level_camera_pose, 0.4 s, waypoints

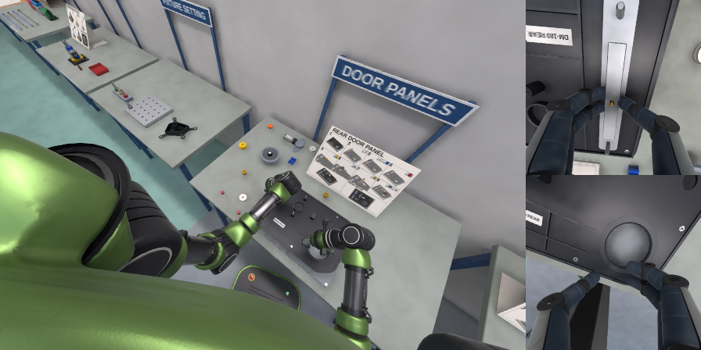R 210 796 152, 0 100 0, 98 0 -19, 37, tips 0 -28 145, 12 27 147, -12 27 147. L 56 859 394, 4 100 -3, -76 5 64, 14, tips 0 14 144, 12 -17 146, -12 -17 146. Base. Camera 930, 0 85 53, 100 0 0
R553699288500600500598500481037t500500500i500500500m500500500 L514715349504600497424505564014t500500500i500500500m500500500 B500500500

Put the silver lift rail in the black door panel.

R553699288500600500598500481038t500499500 L514715349504600497424505564017t500502500i500498500m500498500
